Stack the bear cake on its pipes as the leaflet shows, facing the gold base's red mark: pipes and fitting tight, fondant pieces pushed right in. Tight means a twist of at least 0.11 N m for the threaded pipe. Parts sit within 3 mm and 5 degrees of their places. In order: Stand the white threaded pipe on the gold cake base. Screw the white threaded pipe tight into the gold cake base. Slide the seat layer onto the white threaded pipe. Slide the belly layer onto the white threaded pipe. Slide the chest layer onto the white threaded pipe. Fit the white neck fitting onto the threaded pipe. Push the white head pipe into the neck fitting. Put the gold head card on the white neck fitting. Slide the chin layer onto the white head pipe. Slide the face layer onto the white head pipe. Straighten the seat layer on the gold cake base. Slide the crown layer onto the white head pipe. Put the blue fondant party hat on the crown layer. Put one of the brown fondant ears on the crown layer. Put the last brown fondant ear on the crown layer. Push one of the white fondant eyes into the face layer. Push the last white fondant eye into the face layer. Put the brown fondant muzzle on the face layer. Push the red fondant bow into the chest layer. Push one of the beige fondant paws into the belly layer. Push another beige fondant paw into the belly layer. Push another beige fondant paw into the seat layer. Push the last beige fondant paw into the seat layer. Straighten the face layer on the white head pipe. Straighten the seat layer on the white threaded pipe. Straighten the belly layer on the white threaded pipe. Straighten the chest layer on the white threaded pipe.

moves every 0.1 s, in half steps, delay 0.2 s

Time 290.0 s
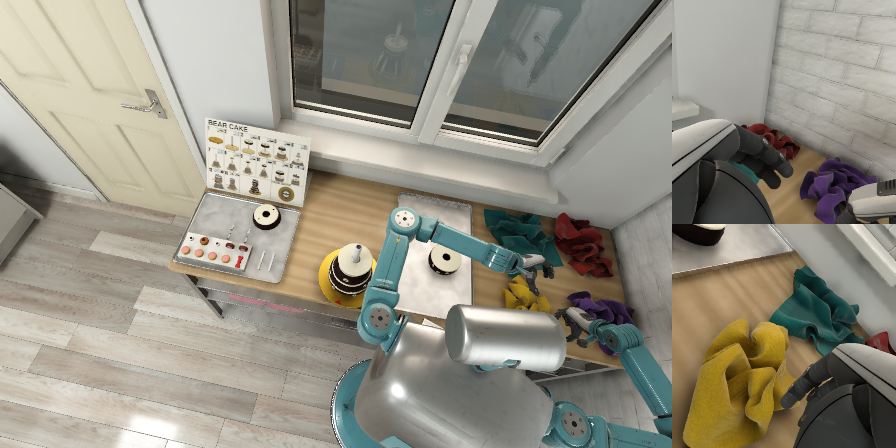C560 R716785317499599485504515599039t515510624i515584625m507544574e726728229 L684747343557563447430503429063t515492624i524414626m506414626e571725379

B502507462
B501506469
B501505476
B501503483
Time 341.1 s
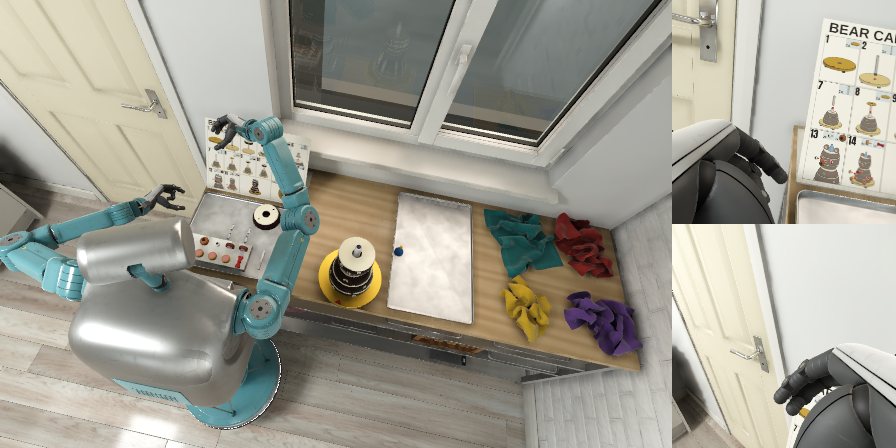C560 R422714445426565482477500597057t515511624i524583625m506583625e492730381 L374789433575564518523500403040t515490624i515416625m506456574e287750356

R525558490491524484500 L564510489501492498500
R536580487487532478500 L590514485501488498500
R541594485483536475500 L607516485501488498500
R543600486482540472500 L612516485501488496500e599596538
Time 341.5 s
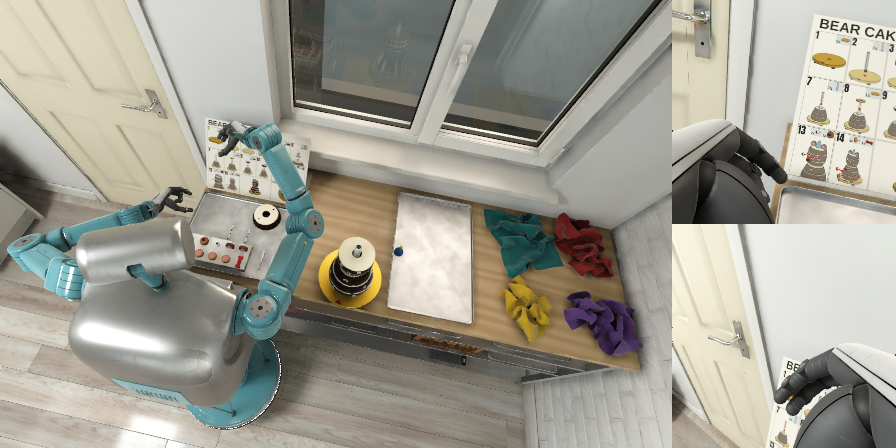C560 R426724443430570488489507599057t515511624i524583625m506583625e496734379 L384791431574564521527500404040t515490624i515416625m506456574e291757358

R545604486481542470500 L618516485501486496500e613588534
R548606485481542470500 L622516484501486498500e628582527
R547606487480542472500 L621516484501488498500e632570517
R546604489480540472500 L616518484501488498500e628554510
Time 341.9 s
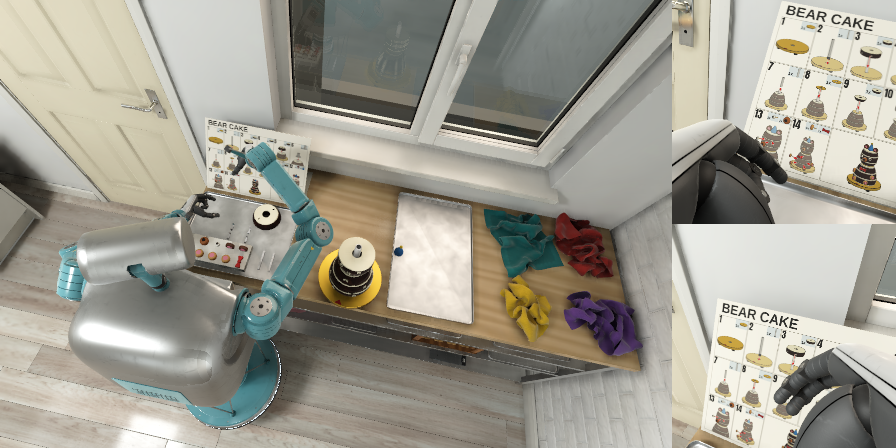C560 R437749440445583498526519595057t515511624i524583625m506583625e504741375 L412795428573562530538500407040t515490624i515416625m506456574e319782367

R546606489481542470500 L611516487501488496500e622538503
R549608488481542470500 L602512488501488496500e611524499
R546608489481542470500 L572510490
R544604490482540472500 L541506493500496500500
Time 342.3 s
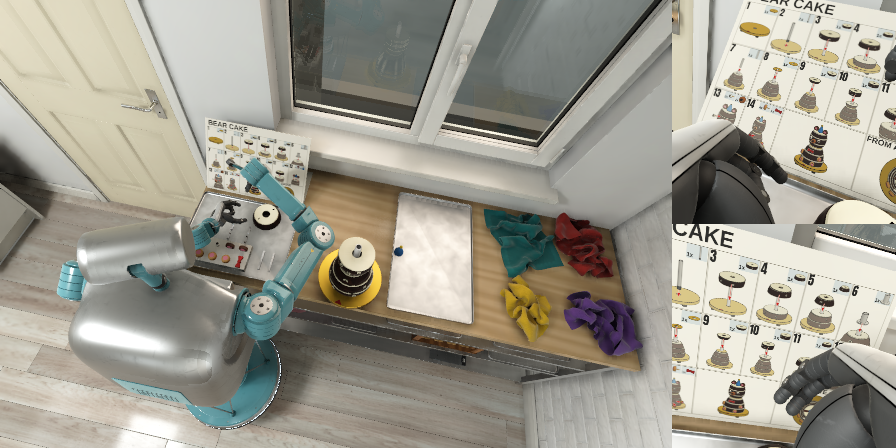C560 R447769438461592500555523581057t515511624i524583625m506583625e505745374 L433798425571560536545500411040t515490624i515416625m506456574e339790368

R541600491482538472500 L516502497
R539594491484536473500
R530570494488528481500e475514504 L500502500
R518542496491518488500
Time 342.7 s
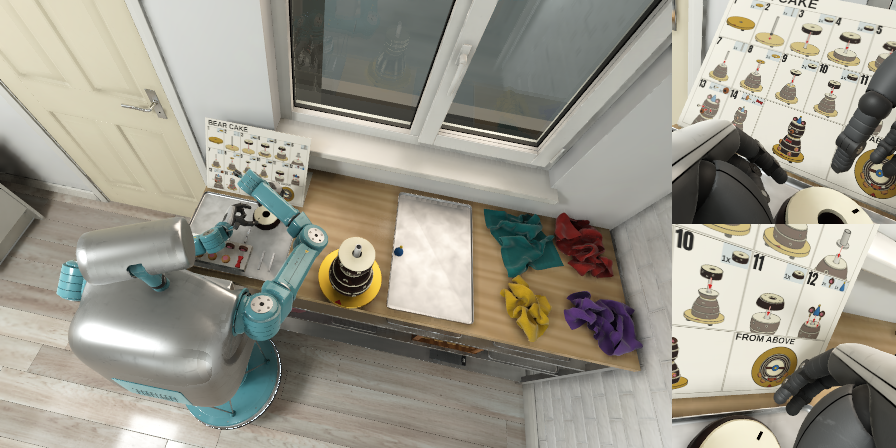C560 R458794436482598496582517555057t515511624i524583625m506583625e499753374 L441799424570560538548500412040t515490624i515416625m506456574e351792368

R509516499
R503506499499502497500
hold
hold
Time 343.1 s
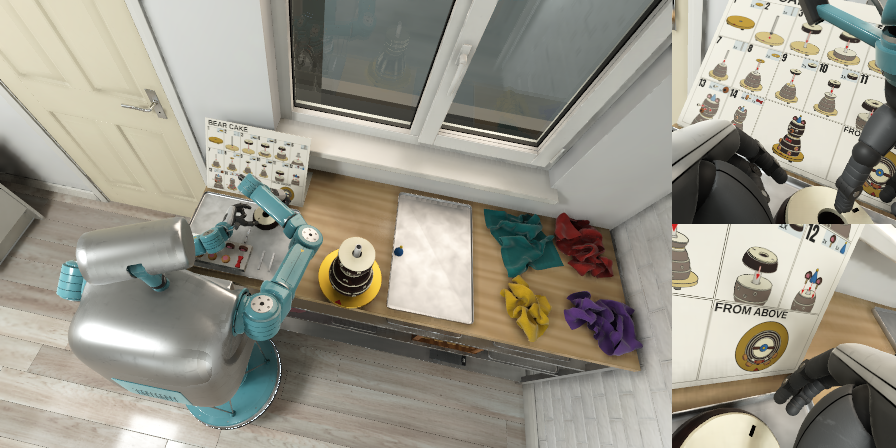C560 R461800435487599493587515547057t515511624i524583625m506583625e496754374 L441799424570560538548500412040t515490624i515416625m506456574e351792368

hold
hold
R498498499
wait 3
R500508500
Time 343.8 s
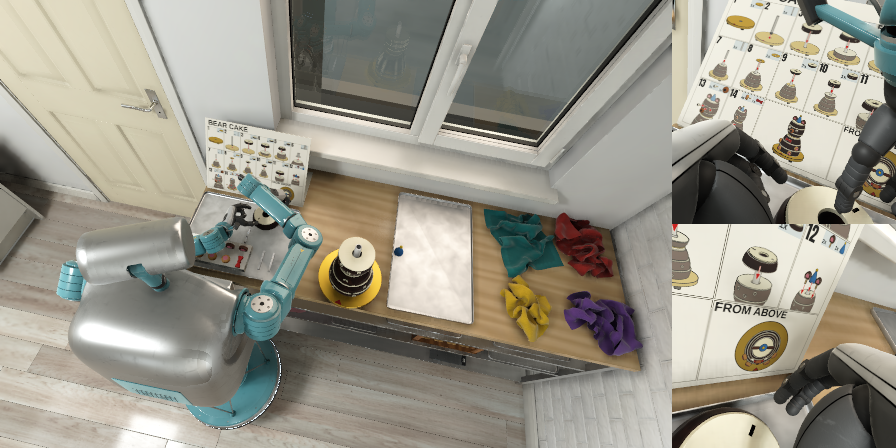C560 R461799435487599493587514547057t515511624i524583625m506583625e496754374 L441799424570560538548500412040t515490624i515416625m506456574e351792368

R500518500
R500526500
R497530501
R498532499
R500530500t500503500i500497500m500497500
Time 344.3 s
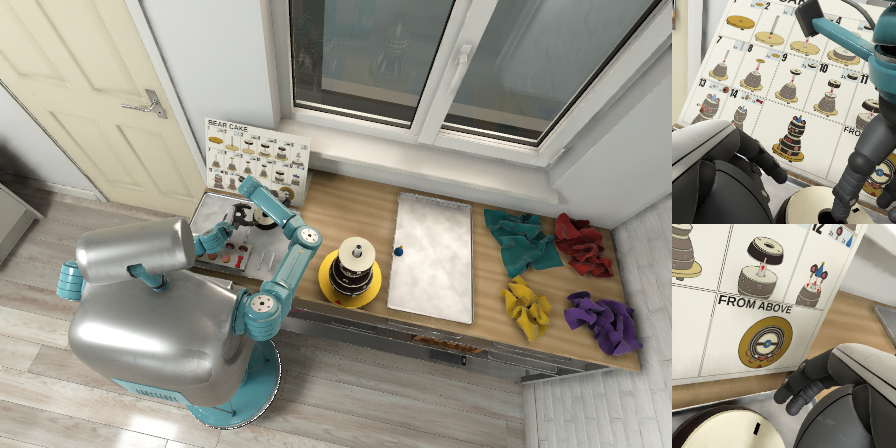C560 R461803435487599493587514547057t515511624i524583625m506583625e495756374 L441799424570560538548500412040t515490624i515416625m506456574e351792368

R502522501t500509500i500492500m500492500
R500514500499500502500t500512500i500488500m500488500 L499502502
R502506501499500504500t500511500i500488500m500488500
R504502501498500506500t500510500i500491500m500488500
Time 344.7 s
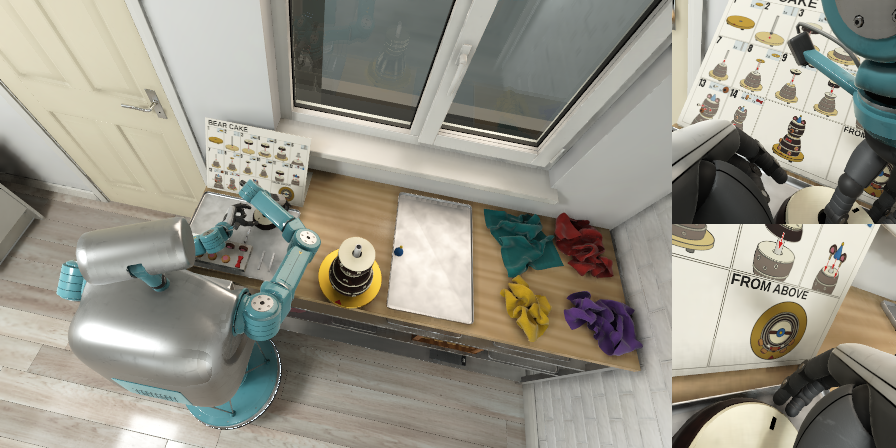C560 R461809436487599493587514547051t515514624i524579625m506579625e495758373 L441799424570560538548500412040t515490624i515416625m506456574e351792368

R502500501497500508500t500501500i500500499m500500499
R502500501495500507500t501507498i500500499m500501498
Rt501510497m500500498
R501500503499500504500t501509498i500498500
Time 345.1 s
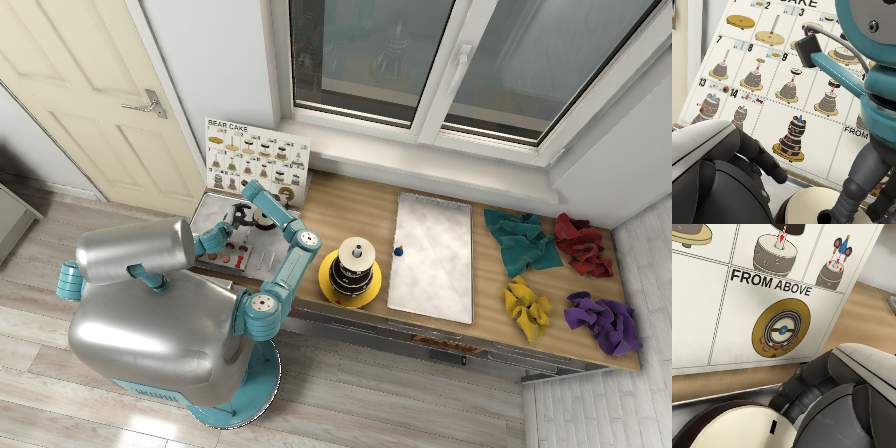C560 R461809436483598491586519547039t515518625i524572625m506571626e496758372 L441799425570560538548500412040t515490624i515416625m506456574e351792368

R503498503497500508500t500509499i499495500m500495500
R504498501493500513500
R506496502490500517500i499495499
R508496503487500523500
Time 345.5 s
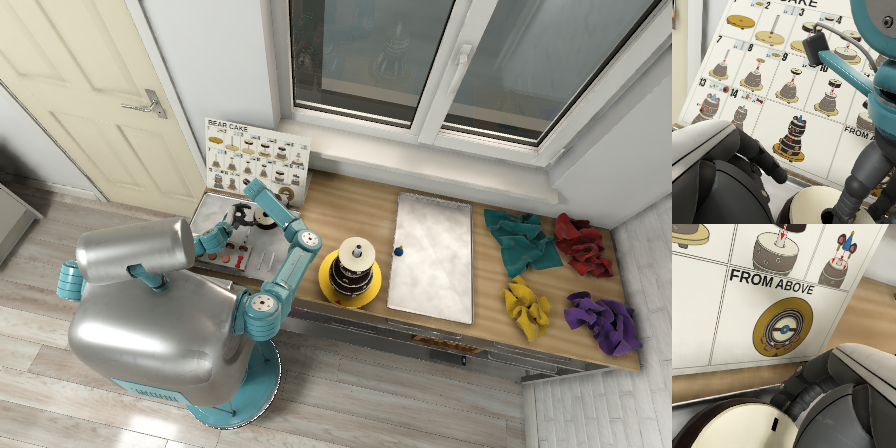C560 R461809436479597489585524546037t515521624i524573626m506572625e497758372 L441799425570560538548500412040t515490624i515416625m506456574e351792368

R509496505486500527500
R509498505486500527500
R509498505486500527500
R507498505486500527500
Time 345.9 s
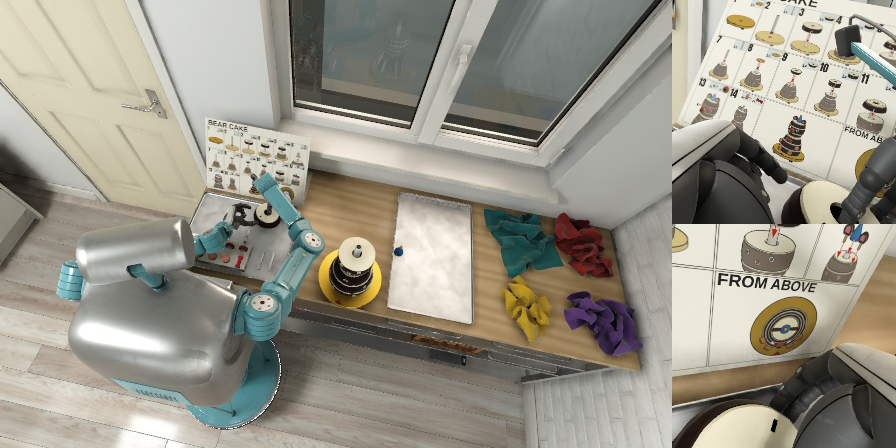C560 R462808436463590480580543543036t515521624i523571625m506571625e498758372 L441799425570560538548500412040t515490624i515416625m506456574e351792368

R509498505487502525500t500507499i500498500m500497499
R509500505487502525500t500506499i500499500m500498499
R509502505486500527500t500507499
R507504505486500527500t501508498m500498499
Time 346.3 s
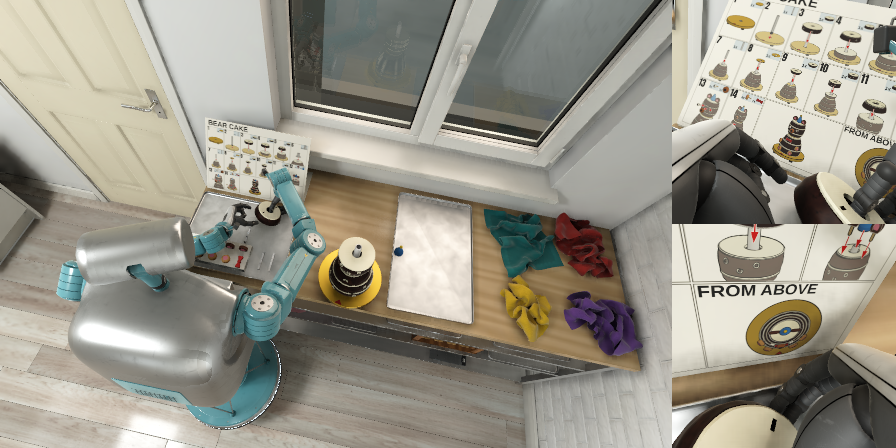C560 R463807437446579471570561537034t515521624i523569625m507570625e498757373 L441799424570560538548500412040t515490624i515416625m506456574e351792368

R507504505488500521500
R506508502490500516500t501510498i501499500m500496499
R502510501494498511500i501498500m500497500
Rt500508499
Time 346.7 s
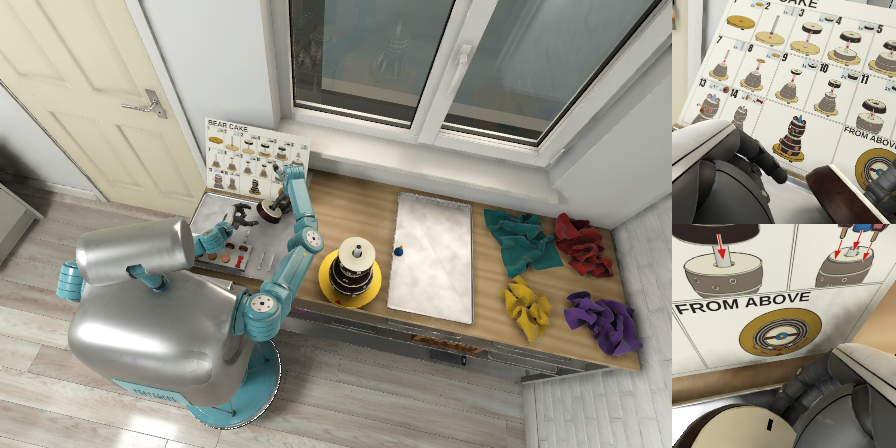C560 R464806437435568466560574532031t515523624i523569625m506569624e496755374 L441799424570560538548500412040t515490624i515416625m506456574e351792368

hold
hold
L506498502499500504500
L511498504497498508500
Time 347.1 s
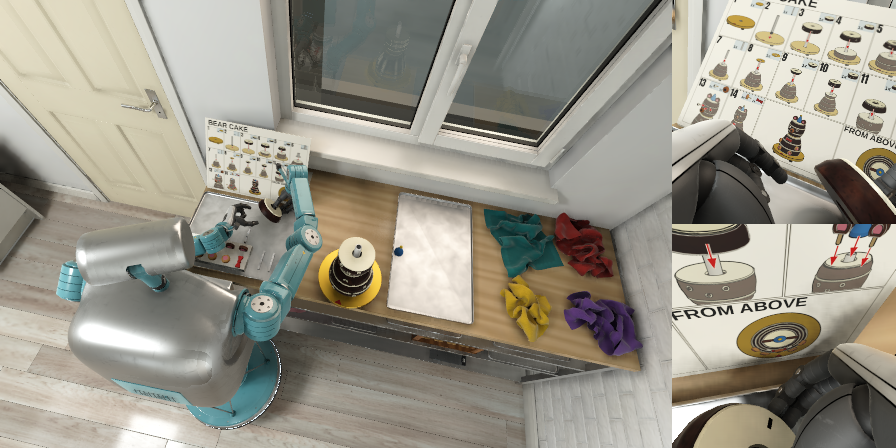C560 R465806438433565464557576531028t516524624i524567625m506567625e495754375 L441799424570560538548500412040t515490624i515416625m506456574e351792368

R499510497497500503500t499509499i500497500m500497499 L520504509494498511500
L529512515494498511500
L536524519
R497510497 L538534520500498500500
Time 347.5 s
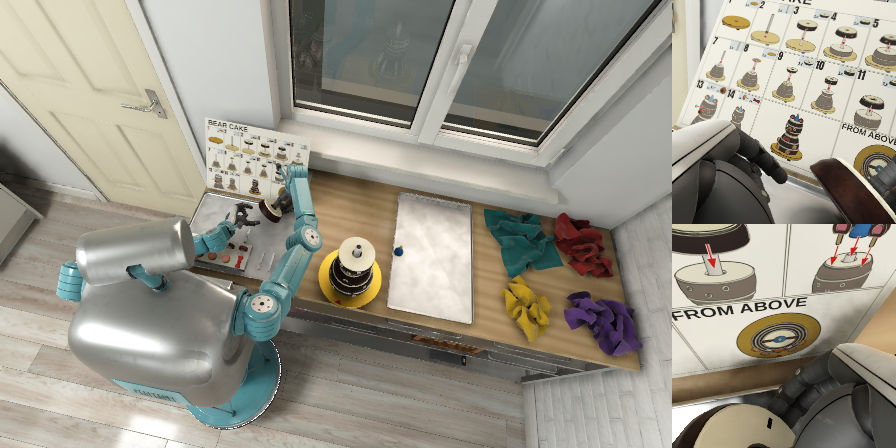C560 R465806438433565464557576531028t515525624i524567625m506567625e495754375 L443799425567564537548500412040t515490624i515416625m506456574e355791369

L535538521
L532534518501500498500e524496504
R497508497 L524522515
R497506497t500507498 L515510512501500498500
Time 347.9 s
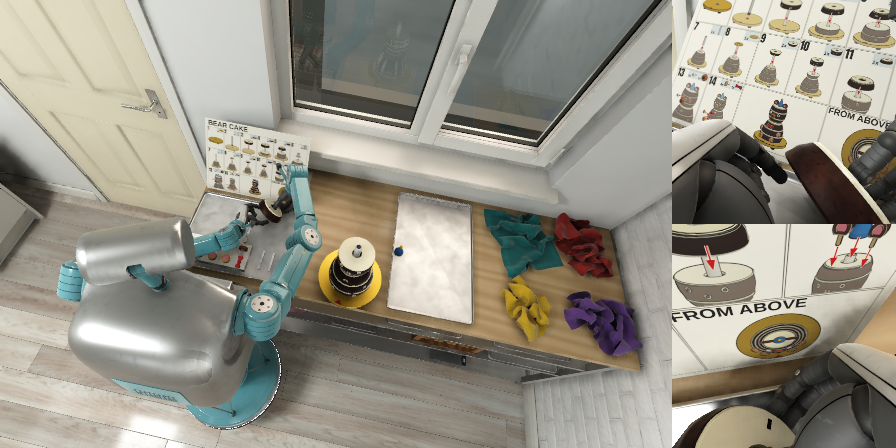C560 R465806438433565464557576531027t515525624i524566625m506566625e495754375 L451807430565566537549500413040t515490624i515416625m506456574e364790370

R497502497t500502500i500499500m500499500 L511500506501500496500
R497496497t500499500i500501500m500501500 L505492504
R497490497499498504500t500498500i500501500m500501500 L501484503
R497482497498498506500t500498500i500502500m500502500 L502478501503500499500
